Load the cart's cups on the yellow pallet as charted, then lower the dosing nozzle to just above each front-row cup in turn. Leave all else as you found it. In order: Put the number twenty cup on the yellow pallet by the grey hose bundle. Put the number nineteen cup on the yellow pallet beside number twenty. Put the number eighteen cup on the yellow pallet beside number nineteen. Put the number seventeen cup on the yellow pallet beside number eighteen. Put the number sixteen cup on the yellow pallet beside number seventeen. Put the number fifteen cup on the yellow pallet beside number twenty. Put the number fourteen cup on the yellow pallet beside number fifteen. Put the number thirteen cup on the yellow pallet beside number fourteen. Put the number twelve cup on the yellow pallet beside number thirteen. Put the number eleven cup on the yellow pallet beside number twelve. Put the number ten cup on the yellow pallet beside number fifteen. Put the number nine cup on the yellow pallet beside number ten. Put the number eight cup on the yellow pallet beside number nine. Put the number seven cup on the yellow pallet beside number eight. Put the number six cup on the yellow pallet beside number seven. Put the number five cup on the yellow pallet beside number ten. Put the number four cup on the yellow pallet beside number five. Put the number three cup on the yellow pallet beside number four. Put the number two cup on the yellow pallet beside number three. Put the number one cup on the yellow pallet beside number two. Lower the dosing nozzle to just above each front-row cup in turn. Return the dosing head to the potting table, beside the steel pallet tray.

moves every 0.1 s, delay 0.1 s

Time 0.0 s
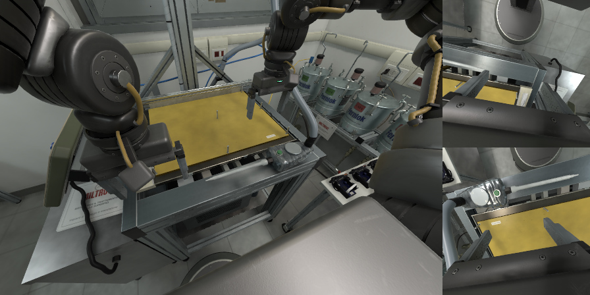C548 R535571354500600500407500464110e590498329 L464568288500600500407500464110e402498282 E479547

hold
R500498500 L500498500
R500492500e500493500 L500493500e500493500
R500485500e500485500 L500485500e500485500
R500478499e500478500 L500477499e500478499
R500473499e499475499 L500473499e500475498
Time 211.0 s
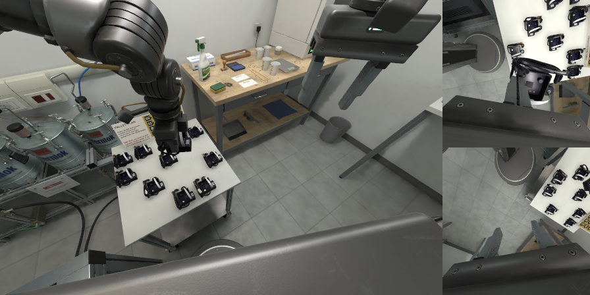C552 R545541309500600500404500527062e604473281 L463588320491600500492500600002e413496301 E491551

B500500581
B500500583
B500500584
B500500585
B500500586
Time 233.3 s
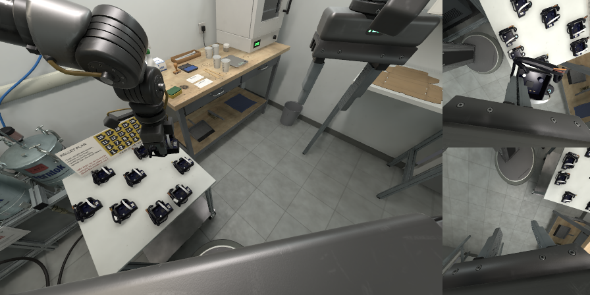C552 R545541309500600500404500527062e604474281 L455591320491600499486500599002e408497300 E490551

L515496500
L505498500
L500500500
hold
hold
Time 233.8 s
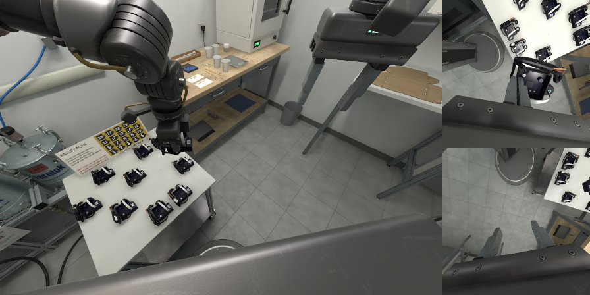C552 R545541309500600500404500527062e604474282 L463589320491600499491500600002e415496301 E491551

B500500501
B500500506
B500500514
B500500522
L498500500 B500500530
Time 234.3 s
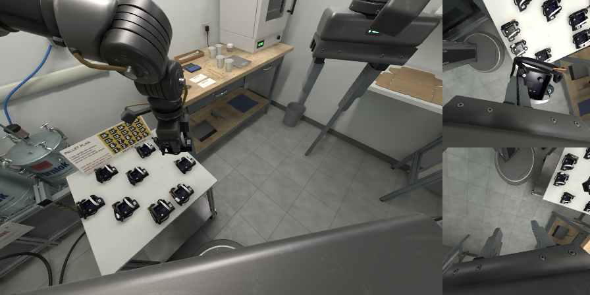C552 R545541309500600500404500527062e604474281 L463589320491600499491500600002e415496302 E490551

R498500500 B500500537
B500500543
B500500549
B500500554
R499499500 L499499499 B500500560
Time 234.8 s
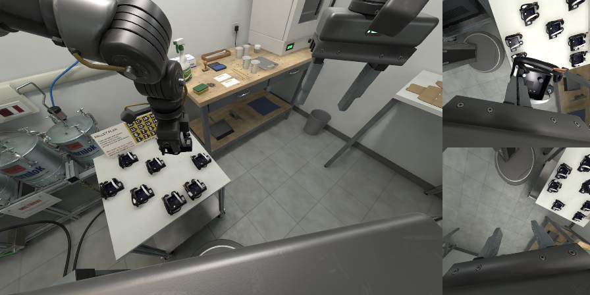C552 R545541309500600500404500527062e605474279 L463589320491600499491500600002e417496303 E490551

B500500565
B500500570
L499500500 B500500573
B500500577
B500500580
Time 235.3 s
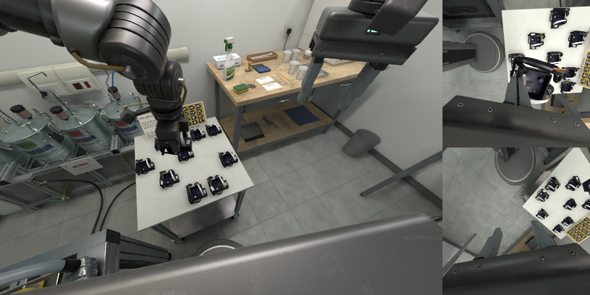C552 R545541309500600500404500527062e606474278 L463589320491600499491500600002e417496304 E491551

B500500581
R499500499 B500500582
B500500582
L500500499500499500500 B500500583
B500500581
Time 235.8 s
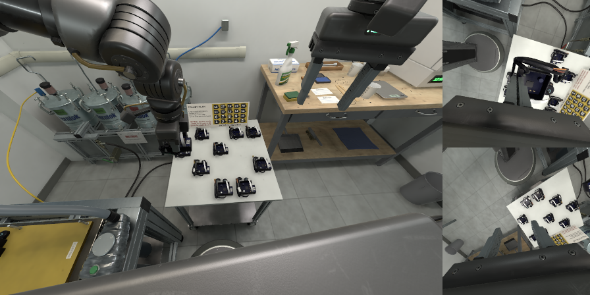C552 R545541309500600500404500527062e606474278 L463589320491600499491500600002e417496304 E491551

B500500581
B500500578
B500500575
L500499499 B500500572
B500500568
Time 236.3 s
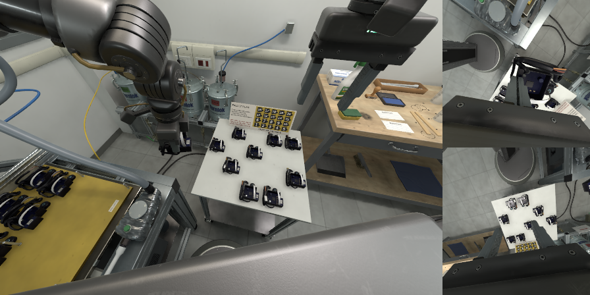C552 R545541309500600500404501527062e606474279 L463589320491600499490500599002e417496304 E491551

B500500562
B500500557
B500500552
R501500500 L501499500 B500500545
B500500539
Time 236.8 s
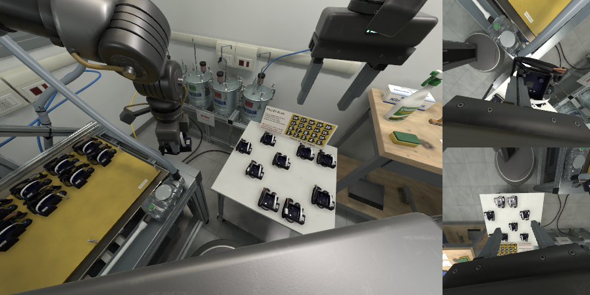C552 R545541309500600500404501527062e605474280 L463589320491600499490500599002e416496303 E491551

B500500532
R501500499 L501500500500501500500 B500500525
B500500518
R502500499 L501500500 B500500511
hold
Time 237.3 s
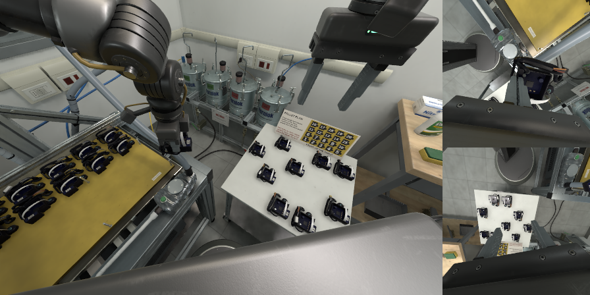C552 R545541309500600500404501527062e604474281 L463589320491600499491500600002e415496302 E491551

hold
L495495492500502500500 B500500500
L486489482500505500500
L474483471500509500500
L464480463500512500500
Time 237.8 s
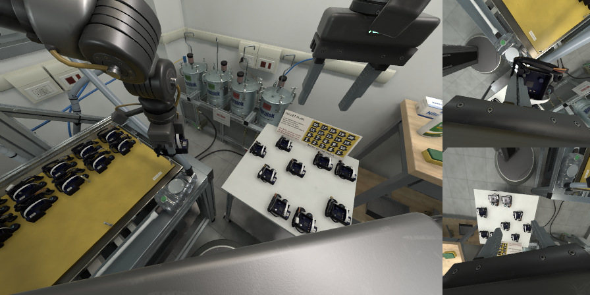C552 R545541309500600500404500527062e604474281 L460586316491600500495500600002e411494299 E490551

L452486465500513500500
L442497472500514500500e444498467
L437511487499516500500e443511473
L437522500499516501500e446523480
L438530509499514501500e454525482
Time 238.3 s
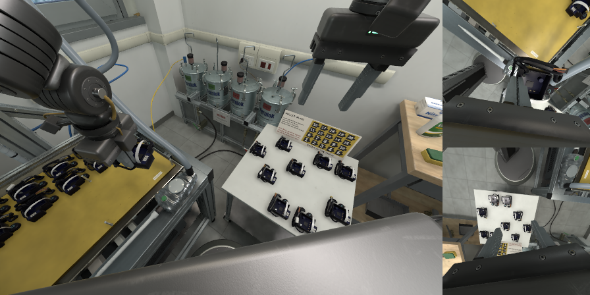C552 R545541309500600500404500527062e604474282 L434585304492600502520500598002e387492286 E490551

L439534513500513501500e459525482
L441534515501512501500e461528483
L441534515501512501500e461534483
L440534515501512501500e464536481
L439535515501512501500
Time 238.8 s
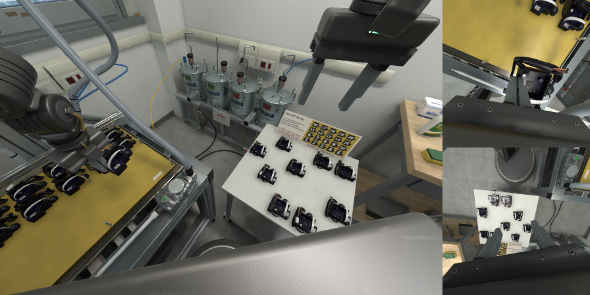C552 R545541309500600500404500527062e604474282 L404601311492600503541500591002e365507277 E490551

L441535516501512501500
L446537517501512501500
L463541522500509501500
L482545529
L504546537e512534535
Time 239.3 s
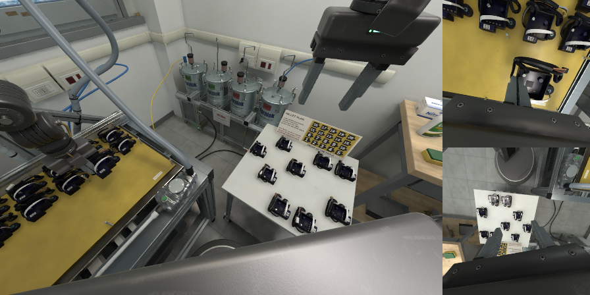C552 R545541309500600500404500527062e605474282 L380620320493600504557501582002e353524271 E491551

L519544543e520537542
L529534547501500500500e528531545
L532522547e534518543
L527513538
L520510527
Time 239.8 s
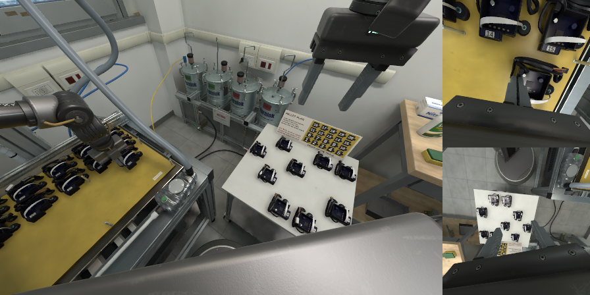C552 R545541309500600500404501527062e605474281 L390638340493600504558501582002e365538291 E491551

L511511515
L504512506
L500509501
hold
L500501500
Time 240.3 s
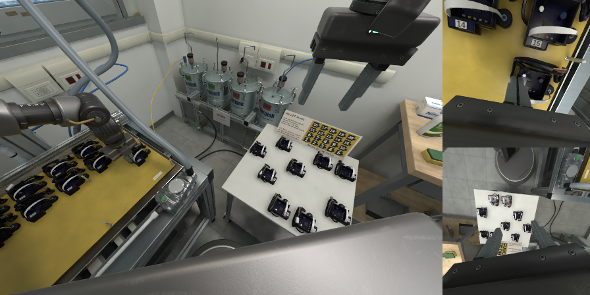C552 R545541309500600500404500527062e605474282 L394642346493600505558500582002e371542298 E491551

hold
hold
L500501500500500500514
L500501500500500500512
hold
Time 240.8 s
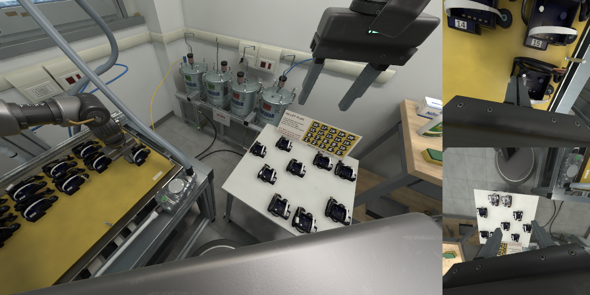C552 R545541309500600500404500527062e604474282 L394642346493600505558500582002e371542298 E491551

hold
L500495500
L500486499
L496481494501500500500
L490483486
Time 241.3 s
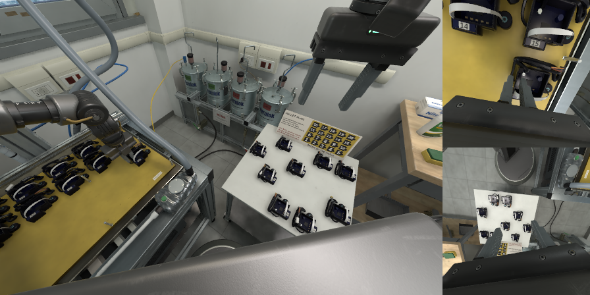C552 R545541309500600500404500527062e604474281 L394639346493600505558500582014e371541297 E491551

L482486474
L474485461
L470478454
L471467452e467479450
L482462459
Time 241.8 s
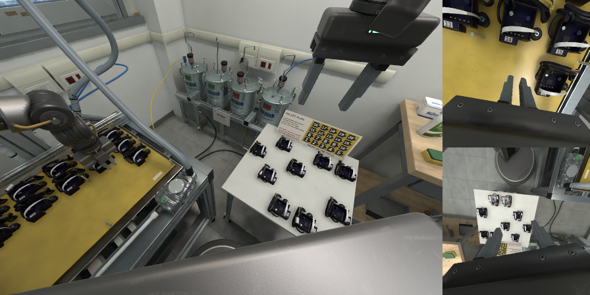C552 R545541309500600500404500527062e605474281 L383630329493600506558499582014e358535283 E491551

L499463468499498500500
L521468481499496500500
L542473493499493500500
L557477500499492500500e531469532
L565479503499491500500e540465539
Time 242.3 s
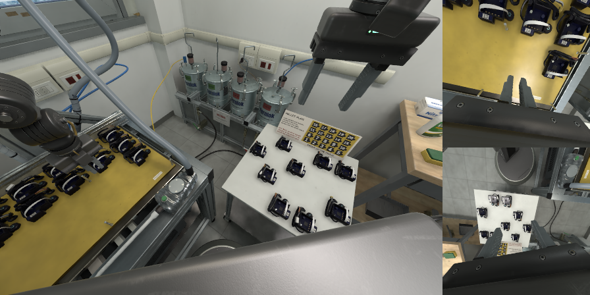C552 R545541309501600500404501527062e605474282 L390613318493600506552499586014e354526273 E490551

L567478503499490500500e545469539
L568478503499490499500e547475537
L568478502499490499500e550476534
L566478502499491499500e552477530
L567478502500491500500e556476526
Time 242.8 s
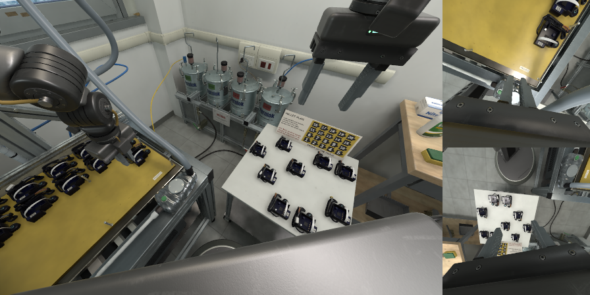C552 R545541309500600500404500527062e604474282 L423602319492600504537500593014e376511291 E491551

L568478502500491500500e561470519
L565478502500492500500e560472513
L560479501499492499500e553480510
L550482501499493499500
L536487501500495499500
